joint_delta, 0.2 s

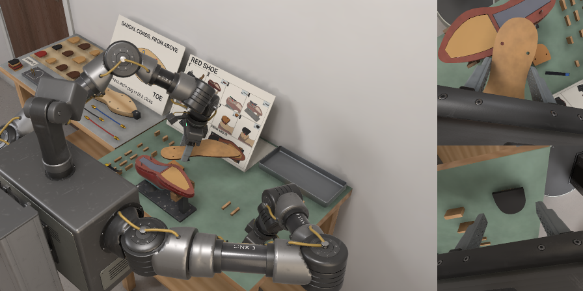R joints 96 63 -106 125 -64 5 62, 409 -311 873, 0 31 -95, -100 0 0, 82. L joints 122 -14 -136 77 -62 55 -53, 513 48 988, -23 22 -95, 69 72 0, 60. Torso joints 690. Camera -370 -816 2063, 59 48 -65, 64 -77 1

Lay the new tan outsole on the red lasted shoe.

R499500500500501499500500 L508525532563465420351490 T501
